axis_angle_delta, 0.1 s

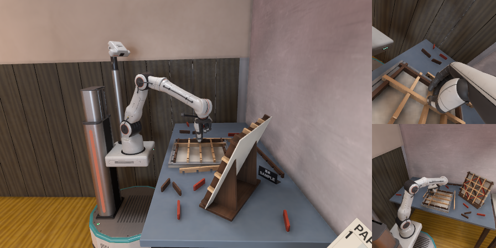R 535 -104 63, 0 8 -100, 4 100 8, 11, tips 21 51 176, 34 84 178, 9 83 178, -14 57 94, -30 55 84. Base. Camera 504 -1375 554, -4 96 -29, 100 3 -3

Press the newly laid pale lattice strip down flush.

position: 0.5 0.7 1.2; rotation: 0.96 -0.19 0.18 0.5; gripper: 1.7; thumb: -0.1 -0.6 0.1; middle: 0.0 0.0 0.0; ring: 0.0 0.0 0.0; little: 0.0 0.0 0.0
